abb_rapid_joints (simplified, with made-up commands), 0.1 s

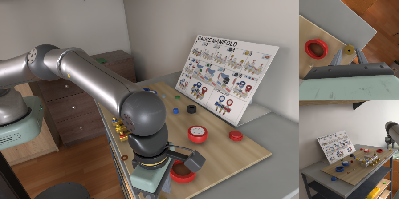R joints 45 73 -42 38 42 74 -19, 444 -617 49, 4 -5 -100, -77 -63 0, 45. Torso joints 505. Camera 349 -864 439, 32 83 -46, 91 -41 -11
MoveAbsJ [44.5,72.9,-42.0,38.5,42.1,74.1,-19.2], v10, fine, tool0;
g_MoveTo 45.5;
Set_torso [505.1];

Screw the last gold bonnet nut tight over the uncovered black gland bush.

MoveAbsJ [44.5,73.1,-41.9,38.6,42.1,73.8,-19.2], v10, fine, tool0;
